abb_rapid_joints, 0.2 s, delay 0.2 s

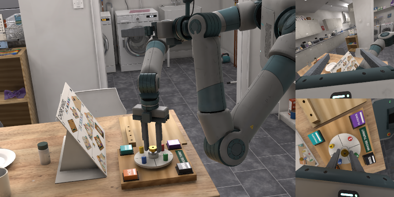R joints 83 -2 -110 79 87 -70 14, 566 121 83, 0 0 -100, -94 35 0, 40. L joints 39 27 12 137 -109 87 0, 572 207 539, 70 -70 -14, -71 -70 -11, 128. Torso joints 756. Base. Camera 484 1402 738, 7 -94 -33, -100 -5 -6
T_ROB_R: MoveAbsJ [83.5,-2.5,-109.5,78.9,87.1,-69.8,13.8], vmax, fine, tool0;
T_ROB_R: g_MoveTo 39.8;
T_ROB_L: MoveAbsJ [39.5,26.9,11.8,136.9,-108.5,87.2,-0.4], vmax, fine, tool0;
T_ROB_L: g_MoveTo 128.0;
Set_torso [755.6];
Set_base [0.0,0.0,0.0];

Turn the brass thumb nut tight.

T_ROB_R: MoveAbsJ [83.9,-2.7,-110.0,78.7,87.8,-69.6,-49.8], vmax, fine, tool0;
Set_base [-0.1,0.0,0.0];
